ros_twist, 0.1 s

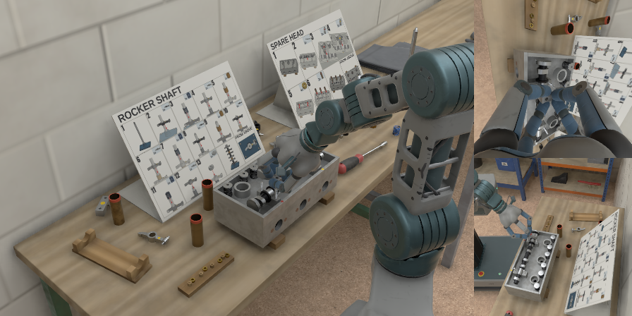R 420 -331 184, 57 -14 -81, 47 -75 46, 8, tips 0 -18 156, 10 0 152, 0 9 152, -22 0 157. Base. Camera 38 570 908, 38 -73 -57, -89 -46 -1

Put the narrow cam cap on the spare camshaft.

twist: {linear: {x: 0.000, y: 0.000, z: 0.000}, angular: {x: 0.00, y: 0.00, z: 0.00}}
gripper: {position: 0.000}
thumb: {thumb_x: 0.000, thumb_y: 0.000, thumb_z: 0.000}
index: {index_x: 0.000, index_y: 0.000, index_z: 0.000}
middle: {middle_x: 0.000, middle_y: 0.000, middle_z: 0.000}
ring: {ring_x: 0.000, ring_y: 0.000, ring_z: 0.000}
cmd_vel: {linear: {x: 0.000, y: 0.000}, angular: {z: 0.00}}
